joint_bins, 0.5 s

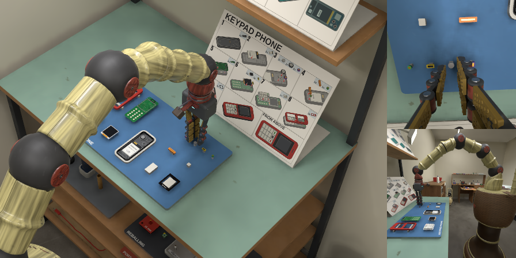R joints -9 44 21 66 1 49 8, 743 121 45, 0 1 -100, -2 100 1, 18. Torso joints 259. Camera -156 -689 1502, 48 44 -76, 70 -71 3

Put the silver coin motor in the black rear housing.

128 130 128 127 128 127 128 18 128
